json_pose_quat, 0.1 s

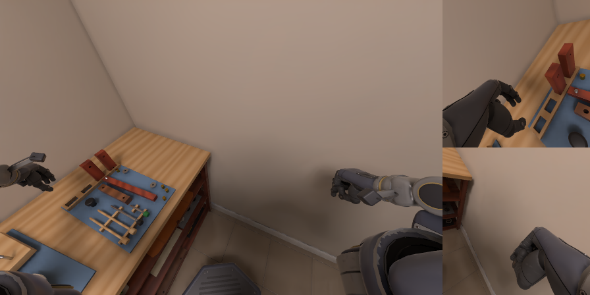R 303 -389 197, -1 0 -100, 100 1 -1, 0, tips 21 44 80, 17 48 124, 6 44 75, -10 40 66, -22 38 59. L 460 619 140, 0 -1 -100, -82 -57 0, 32, tips 15 -23 124, 24 -70 125, 6 -70 126, -10 -41 66, -22 -39 59. Base. Camera 112 -6 638, 70 -6 -71, -9 -100 0
{"right": {"position": [0.303, -0.389, 0.197], "rotation": [0.001, -0.705, -0.709, 0.003], "gripper": 0.000, "thumb": [0.021, 0.044, 0.080], "index": [0.017, 0.048, 0.124], "middle": [0.006, 0.044, 0.075], "ring": [-0.010, 0.040, 0.066], "little": [-0.022, 0.038, 0.059]}, "left": {"position": [0.460, 0.619, 0.140], "rotation": [0.003, 0.887, -0.462, 0.003], "gripper": 0.032, "thumb": [0.015, -0.023, 0.124], "index": [0.024, -0.070, 0.125], "middle": [0.006, -0.070, 0.126], "ring": [-0.010, -0.041, 0.066], "little": [-0.022, -0.039, 0.059]}, "base": [0.000, 0.000, 0.000]}

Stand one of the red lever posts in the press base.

{"right": {"index": [0.017, 0.047, 0.125], "middle": [0.006, 0.044, 0.074], "ring": [-0.010, 0.040, 0.067]}, "left": {"position": [0.505, 0.583, 0.158], "rotation": [-0.001, 0.930, -0.366, 0.001], "ring": [-0.010, -0.041, 0.065], "little": [-0.021, -0.039, 0.059]}}
